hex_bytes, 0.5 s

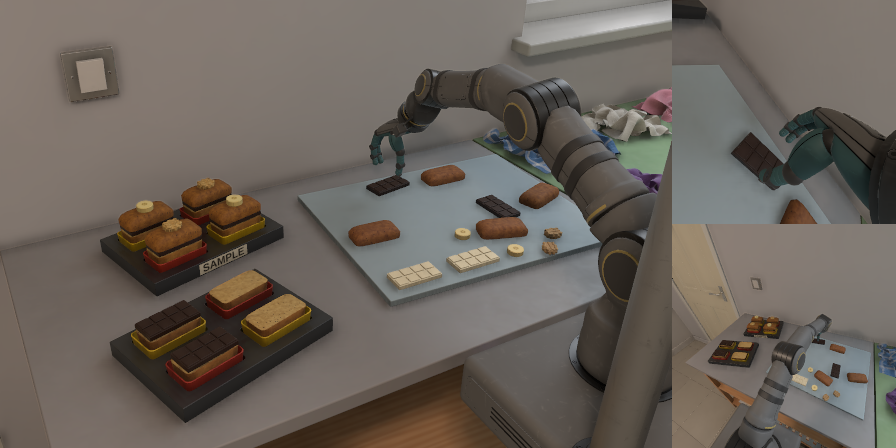R 110 628 1304, 0 100 0, -61 0 79, 52, tips 13 7 105, 18 72 106, 3 72 106. Base. Camera 693, 0 51 86, 100 -1 0

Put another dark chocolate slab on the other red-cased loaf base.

7FD7FC83380080080058D800800800800800800800800800800800800
